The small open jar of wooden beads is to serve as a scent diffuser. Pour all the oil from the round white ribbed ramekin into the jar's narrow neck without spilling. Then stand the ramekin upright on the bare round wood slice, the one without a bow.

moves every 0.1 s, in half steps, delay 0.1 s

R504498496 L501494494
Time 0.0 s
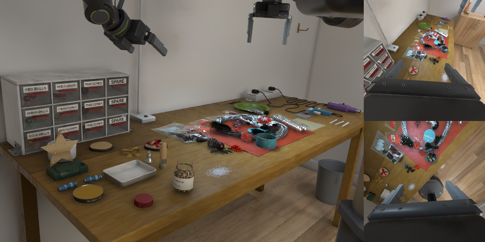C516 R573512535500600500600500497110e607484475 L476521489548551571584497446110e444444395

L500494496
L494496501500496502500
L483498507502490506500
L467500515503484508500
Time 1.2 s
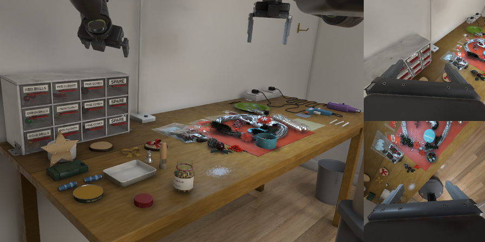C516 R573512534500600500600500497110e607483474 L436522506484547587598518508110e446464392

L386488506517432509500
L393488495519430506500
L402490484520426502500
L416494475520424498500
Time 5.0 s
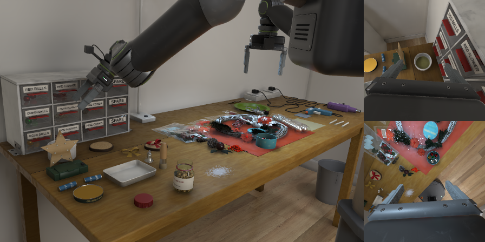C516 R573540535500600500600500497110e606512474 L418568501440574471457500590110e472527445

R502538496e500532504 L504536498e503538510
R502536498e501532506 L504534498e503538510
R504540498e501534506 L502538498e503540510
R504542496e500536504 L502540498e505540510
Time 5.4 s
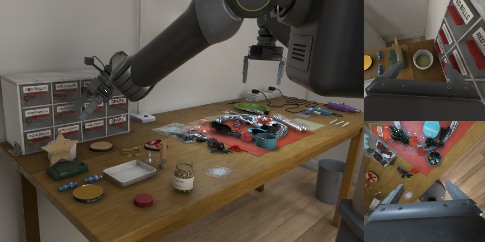C516 R573549535500600500600500497110e606521474 L419577501440574471457500590110e472536445

R504538496e500534504 L502536498e503538508
R502536496e500532504 L502534498e503538508
R502536498e501532506 L502536496e503538508
R502536498e501532506 L502536496e503538508
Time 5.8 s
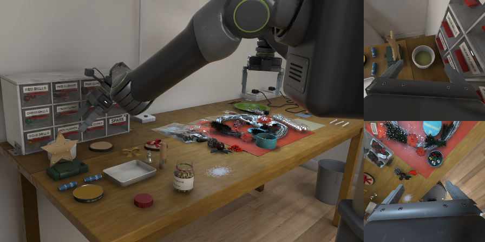C516 R573558534500600500600500497110e606530474 L418586501440574471457500590110e472545446

R504530498e501530506 L502530498e501536508
R504520496e501524506 L502518498e501528508
R502508496e501510506 L504506498e501514508
hold
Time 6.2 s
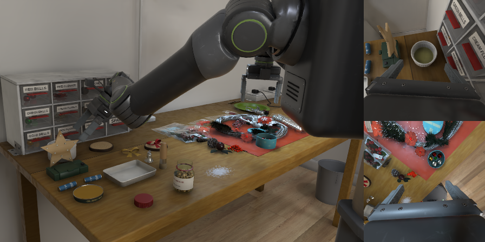C516 R573564534500600500600500497110e606536475 L418592501440574471457500590110e471552445

L502498496
hold
hold
L502500498500500500494
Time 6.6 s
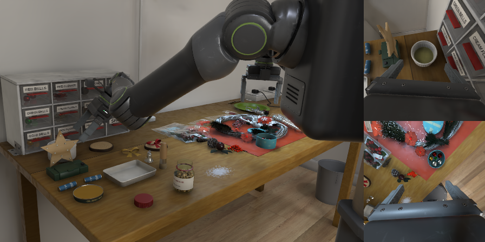C516 R573564534500600500600500497110e606536475 L418592501440574471457500590110e471552445

L498502494
L491508491
L481518486
L470526482
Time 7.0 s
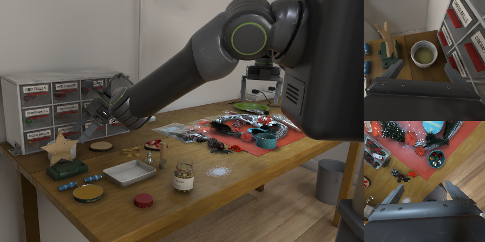C516 R573564534500600500600500497110e606536475 L417594500440574471457500590104e471552445

L466532479
L464534479
L466532479
R504500498 L470528480
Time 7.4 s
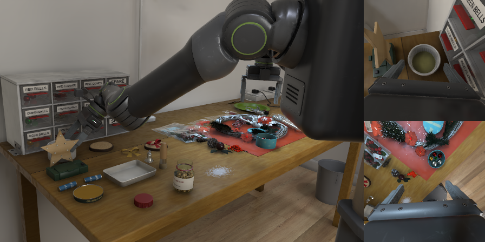C516 R573564534500600500600500497110e606536475 L408602496440574471457501590104e470551444

L479520486
L489510491
L498504494
hold
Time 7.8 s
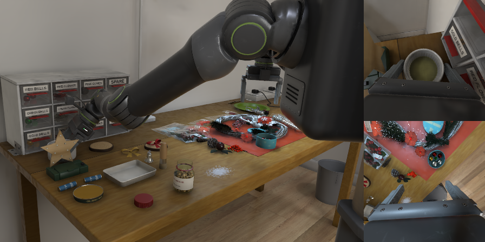C516 R573564535500600500600500497110e606536475 L404606493440574471457500590104e470551445

hold
L502496498502500500460
L502496498502500500460
L502496496500500500460
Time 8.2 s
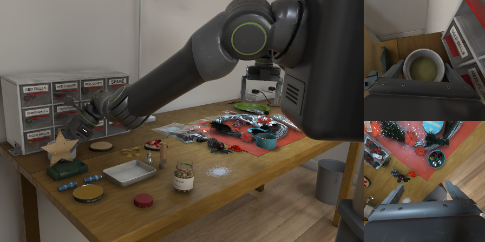C516 R573564534500600500600500497110e606536475 L404606493440574471457500590104e470551444

hold
L502496498500498500460
L502496498500500500490
L504496498500500500490
